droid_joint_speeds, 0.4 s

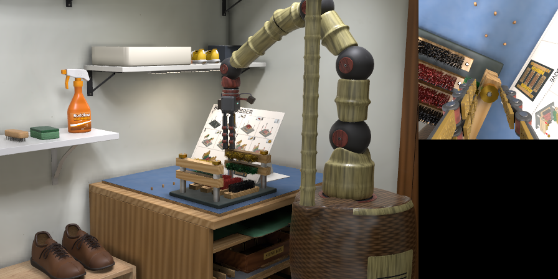R joints -23 -2 30 97 -1 55 -25, 494 198 175, 1 -1 -100, 75 -66 1, 37. Torso joints 187. Base. Camera -1406 1107 541, 91 -39 -17, -40 -92 1

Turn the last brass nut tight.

[0.00, 0.00, 0.00, 0.01, 0.01, -0.01, -0.69, 0.85, 0.000, 0.000, 0.000, 0.000]
